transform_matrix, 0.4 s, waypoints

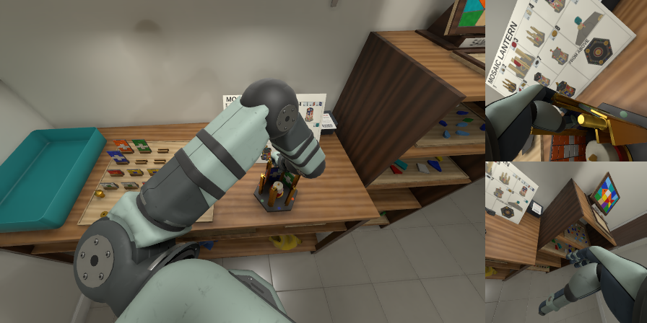R 404 -253 422, 1 0 -100, 100 0 1, 81, tips 13 -10 103, 18 89 104, 3 90 105, -11 90 102. L 535 147 97, -3 8 -100, -74 -68 -3, 7, tips 13 -29 105, 21 -48 106, 6 -49 105, -8 -36 47. Base. Head 33 53. Camera 116 39 684, 51 33 -80, 55 -84 0
right matrix: 0.001 1.000 0.007 0.404 1.000 -0.001 0.000 -0.253 0.000 0.007 -1.000 0.422; gripper: 0.081; thumb: 0.013 -0.010 0.103; index: 0.018 0.089 0.104; middle: 0.003 0.090 0.105; ring: -0.011 0.090 0.102
left matrix: 0.675 -0.737 -0.034 0.535 -0.733 -0.675 0.079 0.147 -0.081 -0.028 -0.996 0.097; gripper: 0.007; thumb: 0.013 -0.029 0.105; index: 0.021 -0.048 0.106; middle: 0.006 -0.049 0.105; ring: -0.008 -0.036 0.047
base: 0.000 0.000 0.000
head: 0.578 0.920

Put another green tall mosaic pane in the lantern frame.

right matrix: 0.000 1.000 0.000 0.404 1.000 0.000 -0.001 -0.253 -0.001 0.000 -1.000 0.422
left matrix: 0.674 -0.738 -0.036 0.535 -0.734 -0.675 0.074 0.147 -0.079 -0.023 -0.997 0.132; gripper: 0.021; thumb: 0.013 -0.022 0.104; index: 0.021 -0.055 0.105; middle: 0.006 -0.055 0.105; ring: -0.008 -0.034 0.054
base: -0.001 0.000 0.000
